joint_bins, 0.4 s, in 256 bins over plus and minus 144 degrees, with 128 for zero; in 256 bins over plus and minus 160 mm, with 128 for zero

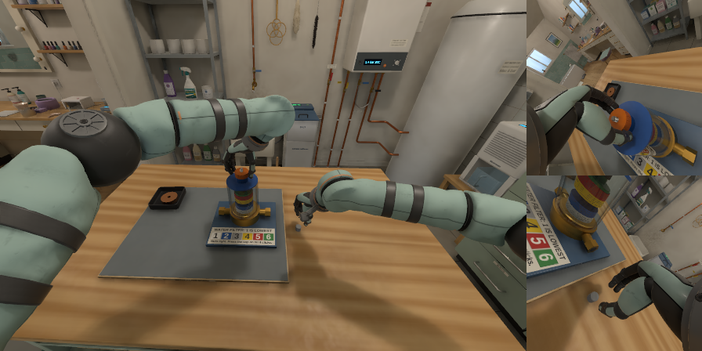R joints 82 54 -76 102 75 -68 74, 562 -105 52, 0 0 -100, 94 34 0, 29, tips 13 18 104, 18 60 105, 3 61 105. L joints 115 26 -95 60 129 -127 162, 599 73 190, 0 1 -100, -43 -90 -1, 44, tips 13 -11 105, 18 -68 106, 4 -68 106. Torso joints 247. Base. Head 1 28. Camera 151 1 499, 81 2 -58, 2 -100 0

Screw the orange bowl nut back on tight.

128 128 128 128 128 128 128 94 128 128 128 128 128 128 128 128 128 131 118 113 110 149 123 137 141 128 128 128 128 128 128 128 128 128 128 128 128 128 128 128
